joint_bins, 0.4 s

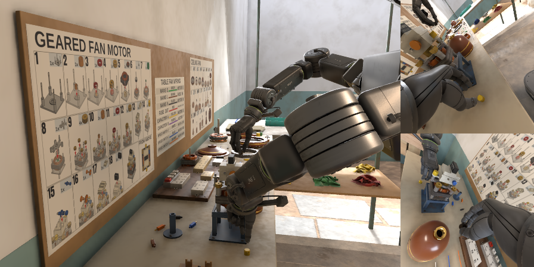R joints 129 66 -147 122 -94 25 -172, 463 -223 203, 4 4 -100, 71 70 6, 8, tips 12 29 105, 19 50 105, 5 50 104, -9 36 47, -18 35 43. L joints 81 45 -118 107 93 -22 -25, 424 79 56, -3 -7 -100, -22 97 -6, 24, tips 12 -21 104, 20 -58 105, 5 -58 105, -8 -34 55, -18 -33 50. Torso joints 767. Camera 385 840 453, 20 -96 -18, -98 -20 0

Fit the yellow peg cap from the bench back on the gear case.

128 128 128 128 128 128 128 0 128 128 128 128 128 128 128 128 128 128 128 128 128 128 128 116 123 129 117 130 134 119 77 128 128 128 128 128 128 128 128 128 128 128 128 128 128 128 128
